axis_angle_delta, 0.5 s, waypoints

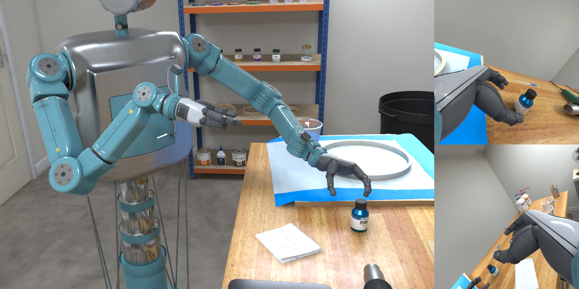R 508 43 319, 46 85 -26, 88 -47 1, 29, tips 15 17 124, 15 77 125, 6 43 74. L 632 340 73, 73 -53 -43, -59 -81 0, 75, tips 15 -2 124, 21 -92 125, 4 -92 125. Camera 1312 -589 660, -75 54 -37, 60 80 -4

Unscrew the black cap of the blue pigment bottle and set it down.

right position: 0.0 0.0 0.0; rotation: -0.37 -0.86 0.36 0.1; gripper: 2.9; thumb: 0.0 0.0 0.0; index: 0.0 0.0 0.0; middle: 0.0 0.0 0.0
left position: 4.0 -2.0 -3.0; rotation: 0.26 0.97 0.00 0.7; gripper: 5.4; thumb: 0.1 -1.7 0.0; index: 0.0 1.4 0.0; middle: 0.0 0.9 0.0
